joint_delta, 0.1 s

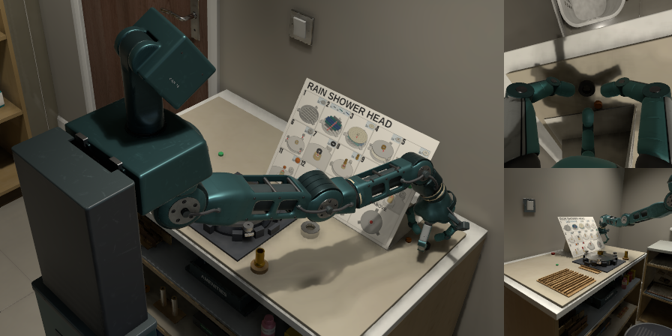R joints 20 64 32 -17 -59 -153, 684 -245 34, 0 0 -100, -74 68 0, 41, tips 0 -29 137, 25 14 136, -25 14 137. Torso joints 557. Base. Camera -505 -732 1171, 58 54 -61, 69 -72 3

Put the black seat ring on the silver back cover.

R500521420484555528501t500499500i500500499m500500500 B500500500
